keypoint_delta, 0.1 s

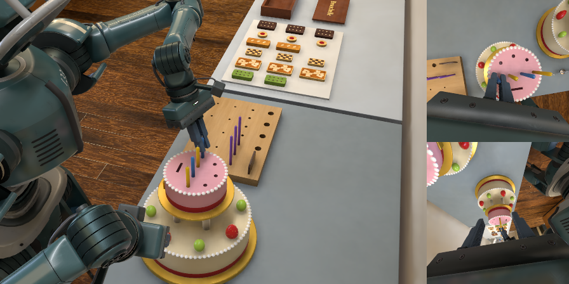R -112 630 486, 12 79 60, -98 0 20, 60. L -23 702 796, 29 93 -22, -61 0 -79, 7. Base. Camera 1822, 0 66 75, 100 0 0

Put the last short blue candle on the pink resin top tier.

R500500500500500500500500500 L500500500503500504497500496 B500500500
